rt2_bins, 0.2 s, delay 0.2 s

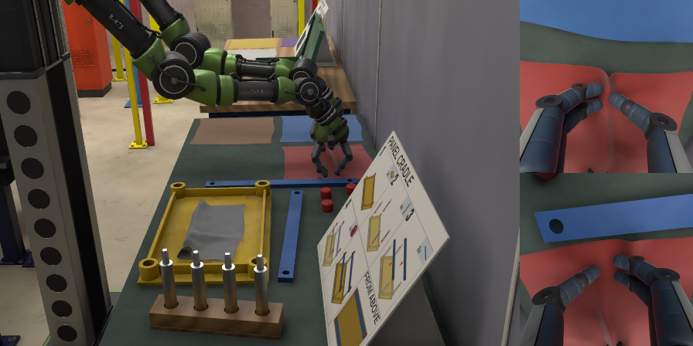R 689 -61 17, -1 0 -100, -100 -2 1, 16, tips 0 -17 145, 12 17 146, -12 16 146. L 686 130 15, -1 0 -100, 100 1 -1, 7, tips 0 12 143, 12 -12 145, -12 -12 145. Base. Camera 612 -1554 668, -7 91 -40, 100 6 -4

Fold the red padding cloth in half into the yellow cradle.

0 128 128 128 128 128 128 255 128 137 123 128 120 124 128 121 124 128 129 129 128 128 128 238 128 123 127 128 131 127 128 131 127 128 128 128
